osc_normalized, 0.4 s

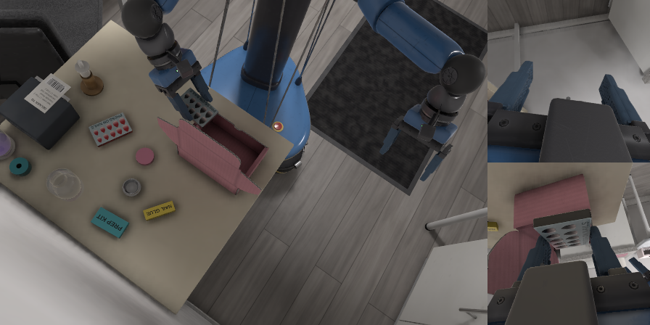R 424 -79 114, 22 58 -79, -93 35 0, 55. L 373 411 132, 48 8 -87, 41 86 30, 94. Base. Camera 786 73 898, -33 0 -94, -34 93 12

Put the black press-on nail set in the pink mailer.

[0.180, 0.359, -0.052, -0.001, 0.000, 0.091, -0.13, 0.000, 0.000, 0.000, 0.000, 0.000, 0.000, -1.00, -0.001, -0.002, -0.001]
